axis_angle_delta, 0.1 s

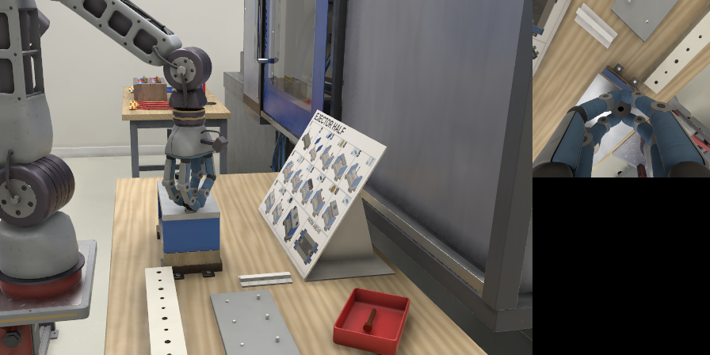R 610 -109 999, 0 0 -100, -76 -65 0, 0, tips 20 -5 145, 18 4 146, -18 7 145, -18 -7 146. Base. Camera 504 -1166 1353, 23 93 -28, 97 -23 2

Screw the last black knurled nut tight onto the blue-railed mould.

position: 0.0 0.0 0.1; rotation: 0.00 0.00 -1.00 32.0; thumb: -0.1 0.7 -0.3; index: 0.0 -1.6 -0.8; middle: 0.0 -1.4 -0.6; ring: 0.0 1.6 -0.8
base: 0.0 0.0 0.0
